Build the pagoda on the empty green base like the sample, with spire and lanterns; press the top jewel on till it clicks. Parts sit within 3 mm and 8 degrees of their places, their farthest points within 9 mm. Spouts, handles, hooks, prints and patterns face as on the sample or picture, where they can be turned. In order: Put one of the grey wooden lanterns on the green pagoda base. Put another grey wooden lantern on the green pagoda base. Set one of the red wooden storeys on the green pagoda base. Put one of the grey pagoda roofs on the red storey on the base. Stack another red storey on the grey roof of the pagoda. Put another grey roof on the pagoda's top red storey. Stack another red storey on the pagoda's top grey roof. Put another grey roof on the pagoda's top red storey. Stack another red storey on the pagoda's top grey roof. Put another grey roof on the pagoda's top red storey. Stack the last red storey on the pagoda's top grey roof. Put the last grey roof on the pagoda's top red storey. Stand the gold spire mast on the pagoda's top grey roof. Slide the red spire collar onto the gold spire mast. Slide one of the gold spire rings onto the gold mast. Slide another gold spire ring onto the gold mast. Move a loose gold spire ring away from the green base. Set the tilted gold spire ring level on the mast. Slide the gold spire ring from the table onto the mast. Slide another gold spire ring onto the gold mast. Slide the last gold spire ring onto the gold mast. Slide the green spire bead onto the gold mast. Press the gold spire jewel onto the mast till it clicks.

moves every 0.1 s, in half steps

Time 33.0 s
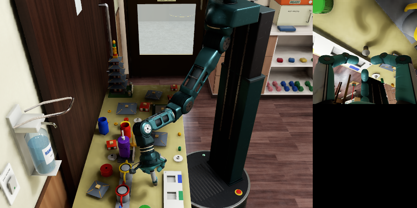C535 R495753473517598513486490599033t500475637i521512636m479512636e527695532

R501496506
hold
hold
hold
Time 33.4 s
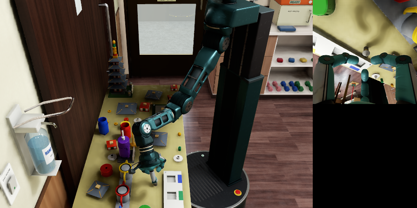C535 R494753473517598512486490599033t500475637i521512636m479512636e527695532

hold
hold
hold
hold
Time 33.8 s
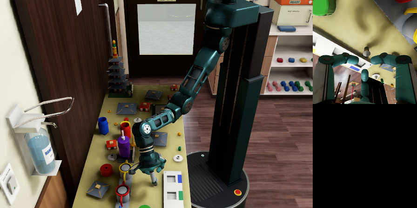C535 R495753472517598512486490599033t500475637i521512636m479512636e527695532

R500506503500496500500 B500500500
R499514504500490500500
R499526504500486500500
R500536507500484500500
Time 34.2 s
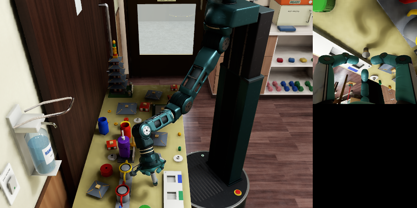C535 R495756473516598513480490597033t500475637i521512636m479512636e526695531

R503544510500488500500
R504544508t500504500i498499501m502499501
R505540506t500506500i496498501m504498501
R506532505t500506500m504498500
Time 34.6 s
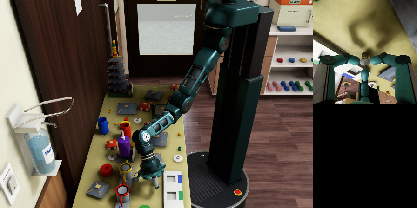C535 R495765475515598514475490596029t500478637i520511637m480512637e526694531

R505524504t500504500i495497500m505497500
R503516502t500503500i495497500m505497500
R502508501t500498500i495497500m500500499
Ri495497500m498501500
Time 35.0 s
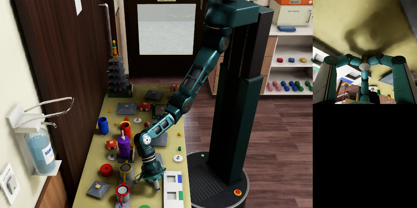C535 R496769475515598514475490596018t500482637i515508637m485509637e526694531

Rt500501499i498499498m503498498
Rt500505497i495497495m507496496
Ri496498496
Rt500504498
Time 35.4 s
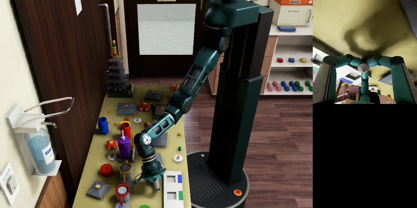C535 R496769475515598514475490596014t500483635i511506634m487508635e526694531

Ri496498498m505497498
Rt500505498i495497497m507496497
Ri494497496m507496496
R498498499t500505497m508496495
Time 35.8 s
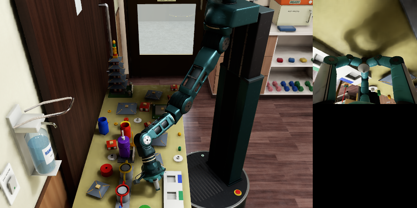C535 R496769475515598514475490596013t500484635i511506635m487507635e526694531

R497488498499502502500
R497476500499508502500t500505497i493496495
R498466513500516500500m508495494
R500462527500526500500
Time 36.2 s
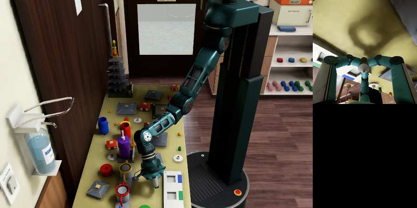C535 R496764476516598513481490598013t500484635i511506635m487507635e528698534

R503462547499532502500m509495494
R507464565499536502500t500506496i492495494m510495493
R509470582502538501500t500507496i491495493m511494492
R512476591502538501500m511494492
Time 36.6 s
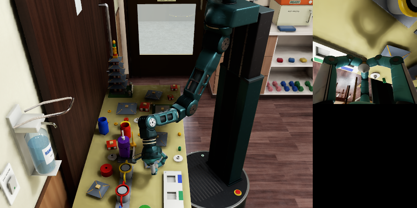C535 R497757489517598508507491599013t500484635i511506635m487507635e536709547

R513480597500538500500m511494492
R514484602500538500500m511494492
R516486606502538501500
R516488609502538501500
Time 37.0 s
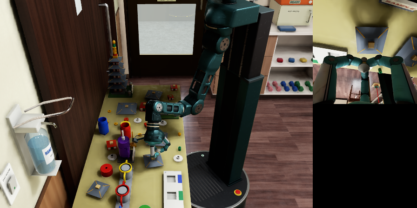C535 R500753511517598502535492593013t500484635i511506635m487507635e546718562

R518492610502538501500
R518494610502536501500
R518494610502534501500
R518494610502534501500
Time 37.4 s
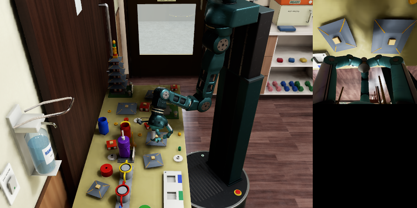C535 R504751534516599497559493580013t500484635i511507635m487507635e559722574

R518496610503536502500
R518496610504534501500
R518496610504534501500
R518494610503534502500
